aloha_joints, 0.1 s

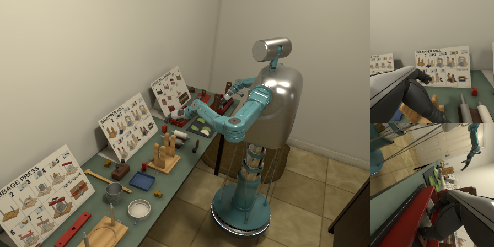R joints -3 59 -16 89 117 -45 -124, 403 -361 48, 54 10 -84, 4 99 14, 25, tips 15 19 125, 15 75 125, 7 43 74. L joints 15 90 -21 128 50 -47 94, 449 346 276, 25 -44 -87, -87 -49 0, 96, tips 15 12 123, 21 -106 124, 4 -106 125. Torso joints 403. Base. Camera -127 1557 1175, 33 -76 -56, -90 -44 7
[0.260, 1.562, -0.368, 2.240, 0.866, -0.829, 1.645, 1.00, 0.015, 0.012, 0.123, 0.021, -0.106, 0.124, 0.004, -0.106, 0.125, -0.046, 1.028, -0.285, 1.547, 2.038, -0.781, -2.171, 0.26, 0.015, 0.019, 0.125, 0.015, 0.075, 0.125, 0.007, 0.043, 0.074, 0.403, 0.000, 0.000, 0.000]

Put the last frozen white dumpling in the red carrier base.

[0.260, 1.562, -0.368, 2.240, 0.867, -0.829, 1.644, 1.00, 0.015, 0.012, 0.123, 0.021, -0.106, 0.124, 0.004, -0.106, 0.125, -0.071, 1.091, -0.251, 1.618, 2.050, -0.773, -2.108, 0.30, 0.015, 0.016, 0.125, 0.015, 0.077, 0.125, 0.007, 0.043, 0.073, 0.404, 0.000, 0.000, 0.000]
